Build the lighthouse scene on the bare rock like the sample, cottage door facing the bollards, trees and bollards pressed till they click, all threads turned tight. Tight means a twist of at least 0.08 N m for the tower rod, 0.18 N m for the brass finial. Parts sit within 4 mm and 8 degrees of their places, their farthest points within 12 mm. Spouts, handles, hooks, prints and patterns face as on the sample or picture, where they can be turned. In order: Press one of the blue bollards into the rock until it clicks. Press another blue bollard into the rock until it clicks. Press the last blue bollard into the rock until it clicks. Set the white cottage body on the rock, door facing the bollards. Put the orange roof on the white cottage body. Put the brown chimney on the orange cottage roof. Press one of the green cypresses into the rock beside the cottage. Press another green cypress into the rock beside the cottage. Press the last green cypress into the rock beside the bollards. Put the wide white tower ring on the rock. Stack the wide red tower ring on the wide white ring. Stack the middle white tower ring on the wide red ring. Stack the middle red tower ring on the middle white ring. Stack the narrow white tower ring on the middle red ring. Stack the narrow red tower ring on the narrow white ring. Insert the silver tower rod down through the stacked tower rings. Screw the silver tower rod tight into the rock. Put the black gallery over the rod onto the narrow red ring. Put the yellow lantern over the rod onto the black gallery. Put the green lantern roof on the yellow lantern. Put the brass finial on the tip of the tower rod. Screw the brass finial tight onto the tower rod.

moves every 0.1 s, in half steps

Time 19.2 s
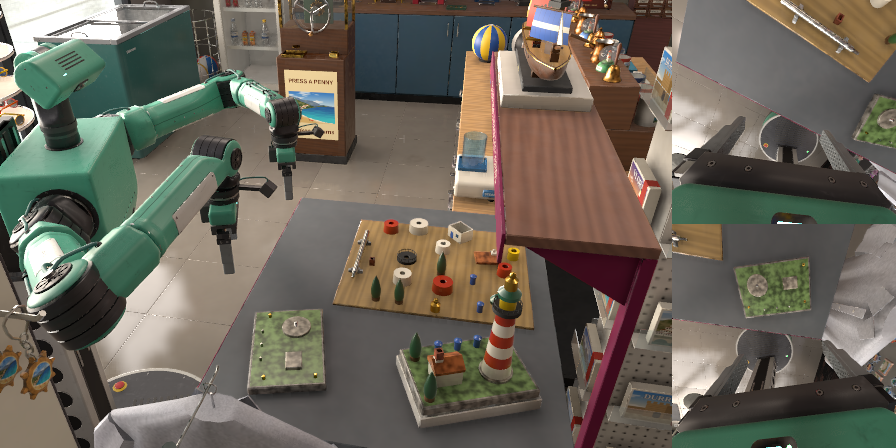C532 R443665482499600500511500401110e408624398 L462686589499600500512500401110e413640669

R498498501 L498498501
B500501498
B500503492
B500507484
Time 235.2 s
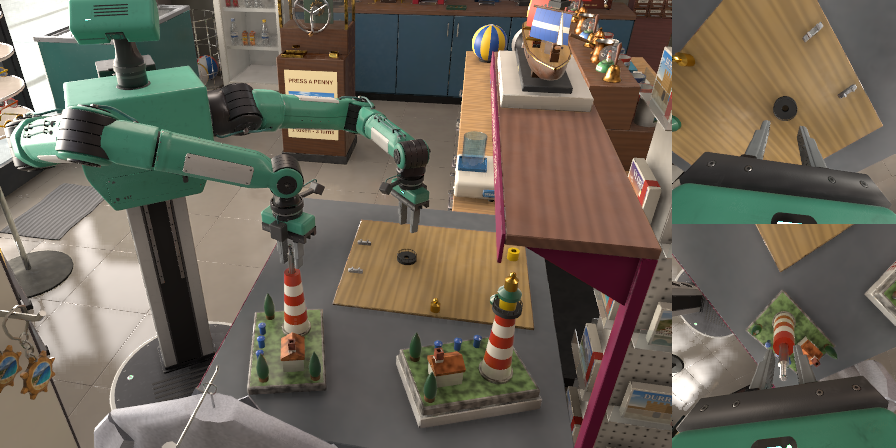C532 R470686502500600500590500456028e382602490 L543710578500600500449500586040e509660664

R497496502499392498500
R497496502499392498500
R496498500499392498500
R498498501500392500500
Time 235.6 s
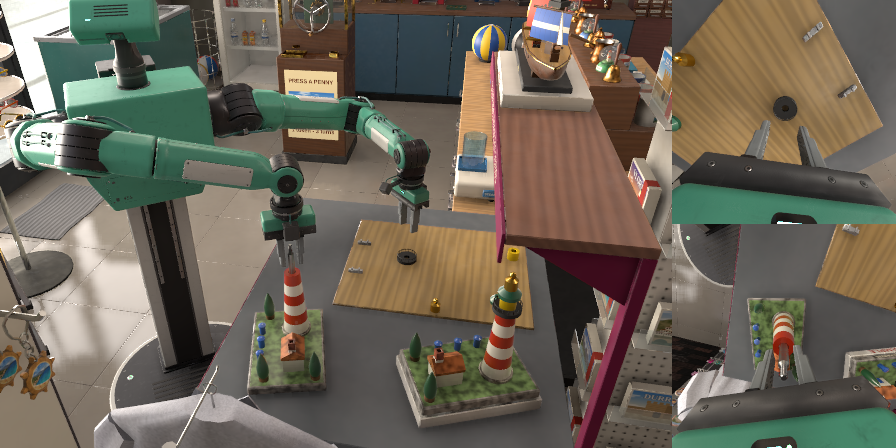C532 R470686502500600499594500534028e381607487 L543710578500600500449500586040e509661664

R498498501500392500500
R498498501499392498500
R497498502499392498500
R496498500499392498500
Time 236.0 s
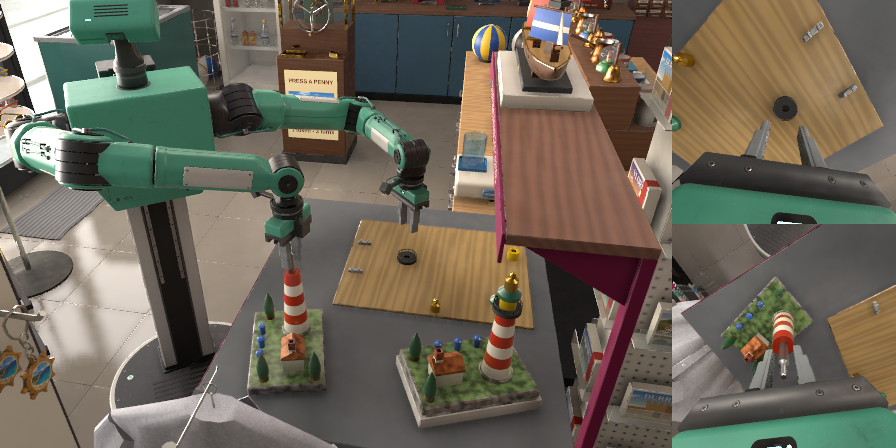C532 R470686502500600499541501591028e380612485 L543710578500600500449500586040e509661664

R496498500500392500500
R497498499500390500500
R498498501500392500500e503512501
R497498502499392498500
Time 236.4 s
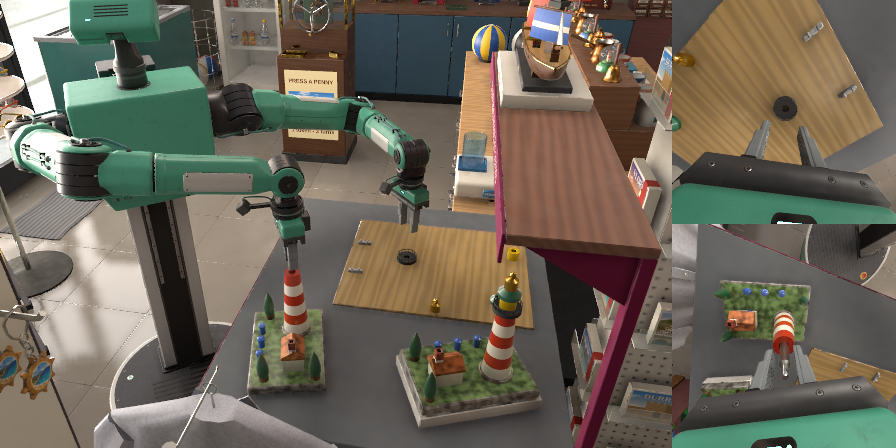C532 R470686502500600500462500593028e380615483 L543710578500600500449500586040e509661664

R497496502499392498500
R497498502499392498500
R497500499500392500500
R498498501500392500500
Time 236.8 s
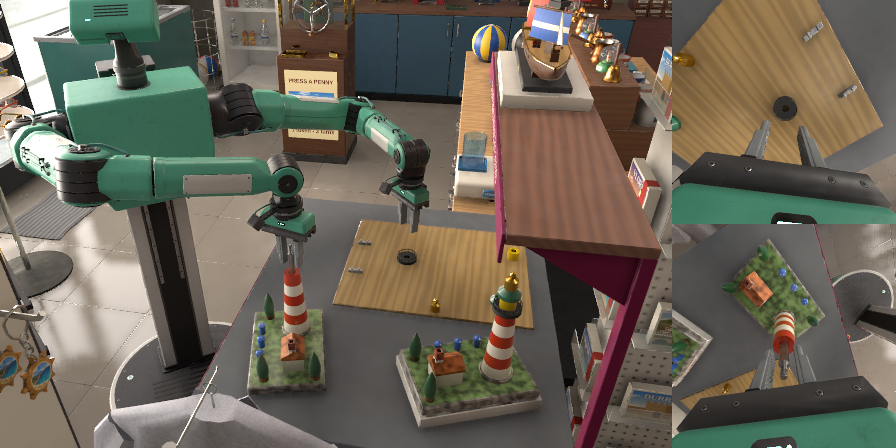C532 R470686502500600500407500537028e379619482 L543710578500600500449500586040e509661664

R498498501499392498500
R497498502499392498500
R497498502500392500500
R497498502498392501500
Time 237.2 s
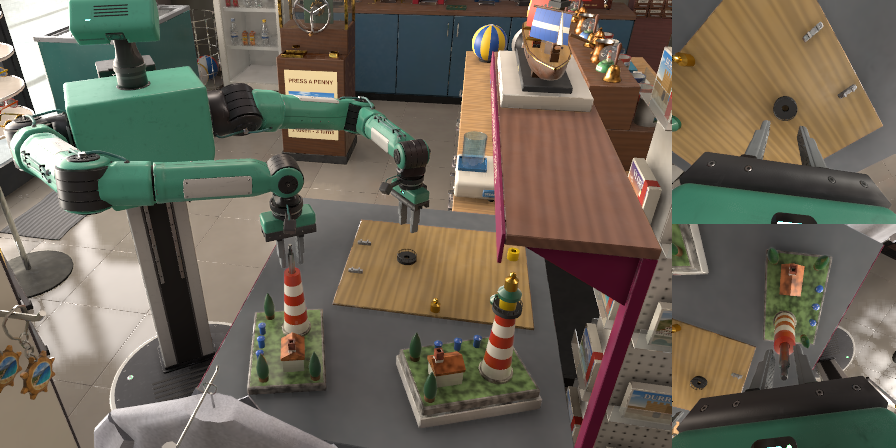C532 R470686502500600500409500458028e379622481 L543710578500600500449500586040e509661664

R497498502499392498500
R497498502499392498500
R496498500500416500500
R498498501500458500500
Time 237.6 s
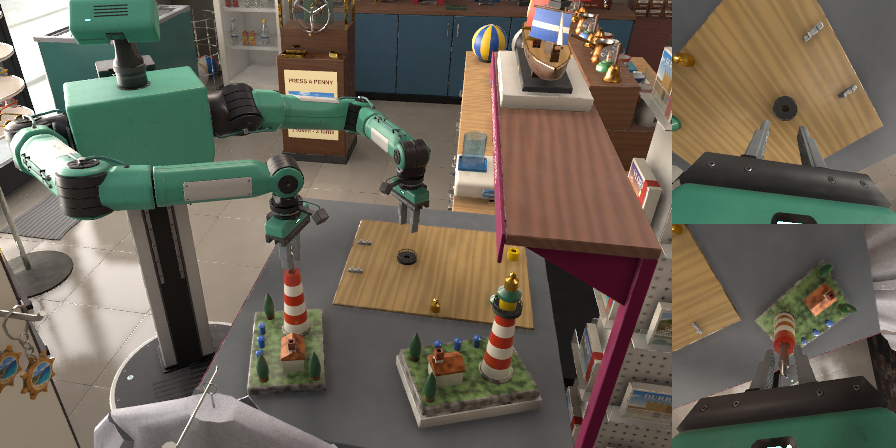C532 R470686502500600500461500408028e379624481 L543710578500600500449500586040e509661664

R498498501
hold
R496498500500500500472
hold
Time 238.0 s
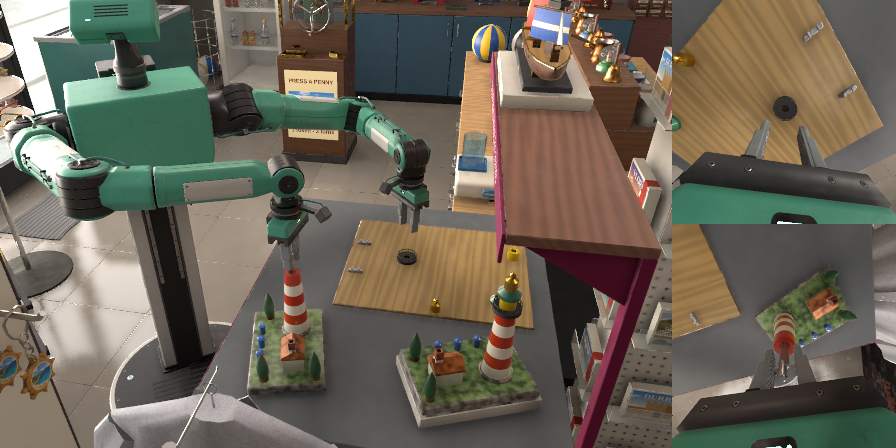C532 R470686502500600500466500406017e379624481 L543710578500600500449500586040e509661664

hold
hold
R498498501500524500500
R497498502500568500500e503488505
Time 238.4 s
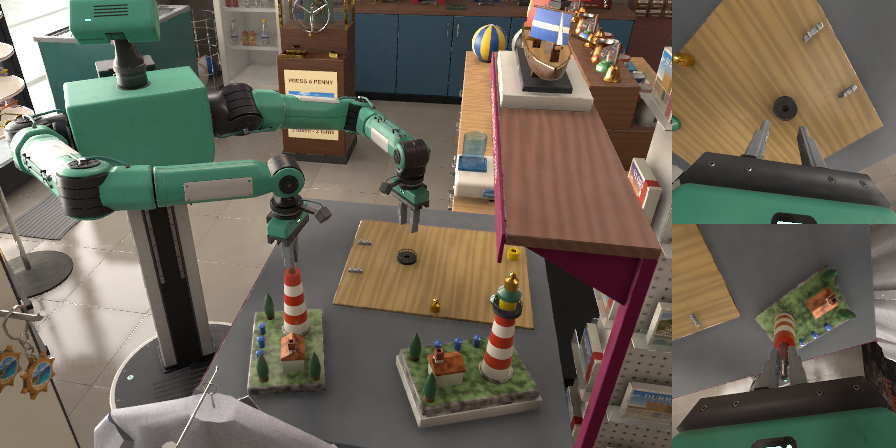C532 R470686502500600500460500408013e379624481 L543710578500600500449500586040e509661664

R497498502500598500500
R498498501500606500500
R497498502500606500500
R497498502502608499500
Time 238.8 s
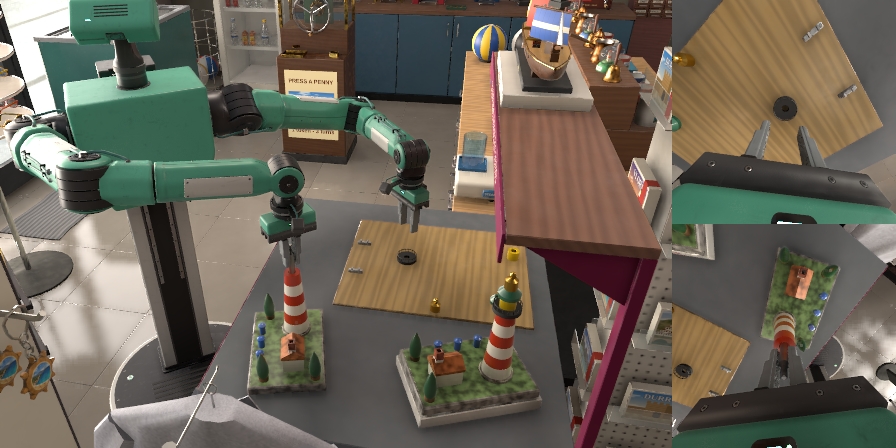C532 R470686502500600499408499461013e380621482 L543710578500600500449500586040e509661664

R497498502502608499500
R498498501502608499500
R498498501502608499500
R497498502502608499500
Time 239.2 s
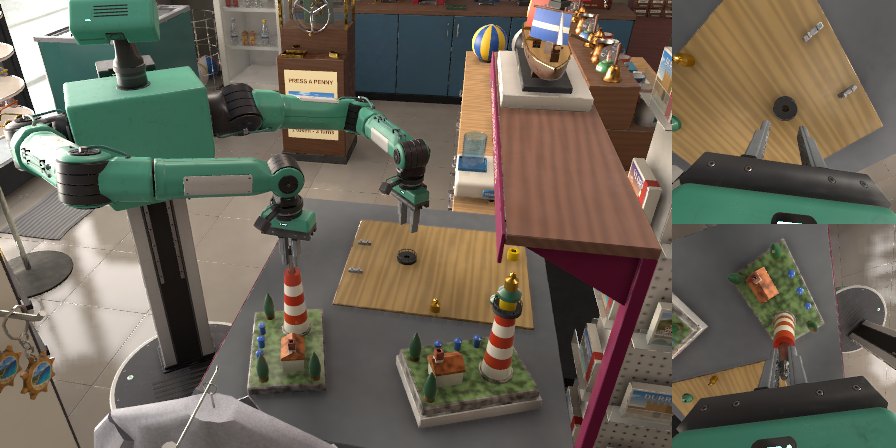C532 R470686502500600499408500539013e380619482 L543710578500600500449500586040e509661664

R498498501502608499500
R498498501502608499500
R498498501500608500500
R498498501500608500500e506482510
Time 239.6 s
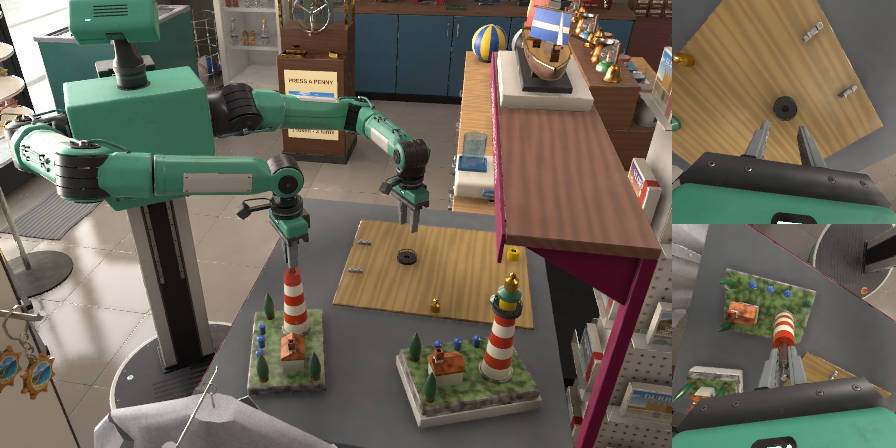C532 R470686502500600499464501593013e380616483 L543710578500600500449500586040e509661664

R498498501502608499500
R498498501500606500500
R498498501500606500500
R498500501503608501500
